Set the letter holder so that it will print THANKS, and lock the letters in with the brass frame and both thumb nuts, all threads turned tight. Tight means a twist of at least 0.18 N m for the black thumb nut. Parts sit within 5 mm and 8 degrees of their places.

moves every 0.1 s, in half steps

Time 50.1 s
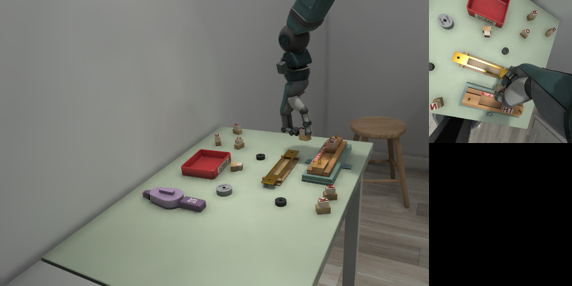C522 R559593479545574450450567555011t516546621i523570598m505573604e588470446

R586500494490418504500
R573502493490428504500
R547510495493452502500
R523516497496474502500
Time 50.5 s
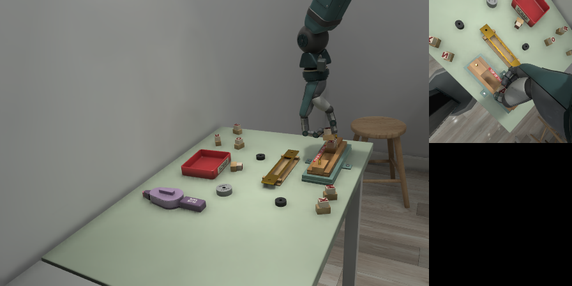C522 R573595479561573469431568524011t516546621i523570598m505573604e594467446

R506514497
hold
hold
hold
hold
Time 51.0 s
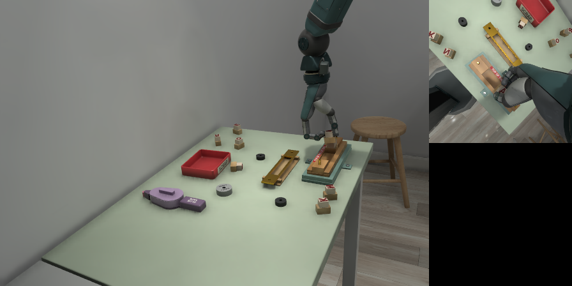C522 R573596478561573470430568523011t516546621i523570598m505573604e593468447

hold
hold
R500502500501508499500
R497508500503514500500
R499516499503512500500
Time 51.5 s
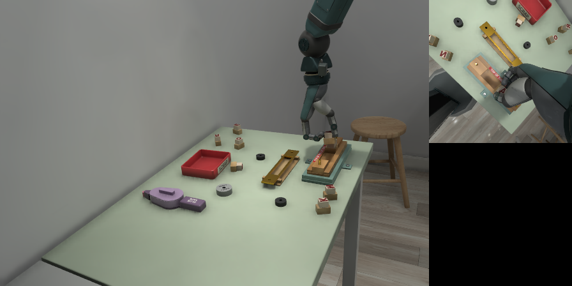C522 R572597478560573468432568528011t516546621i523570598m505573604e593468447

R499524499
R500528500
R501528501
R502520504501502501500
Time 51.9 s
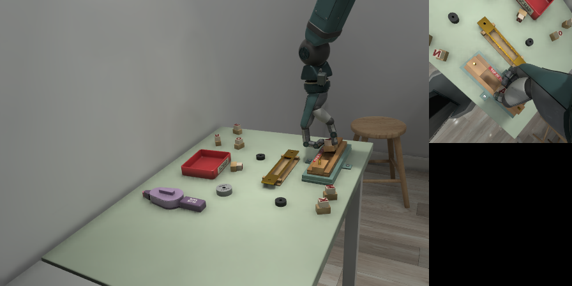C522 R573603478559573467432568529011t516546621i523570598m505573604e591471450

R502512504
R497504506
R493502507
R493502507
